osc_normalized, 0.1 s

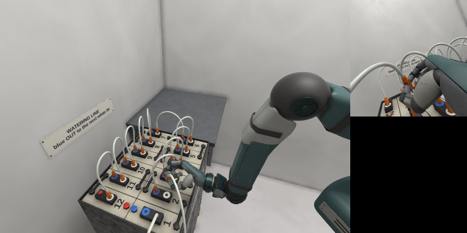R 320 564 984, -8 96 -26, 88 19 43, 2, tips 18 34 106, 19 57 108, 7 45 63. Base. Camera -50 584 1479, 83 -13 -54, -16 -99 -1

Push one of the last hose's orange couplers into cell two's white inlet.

[-0.002, -0.006, -0.025, -0.010, 0.028, 0.003, 0.99, 0.000, 0.000, 0.000, 0.000, 0.000, 0.000, 0.000, 0.000, 0.000, 0.000, 0.000, 0.000]
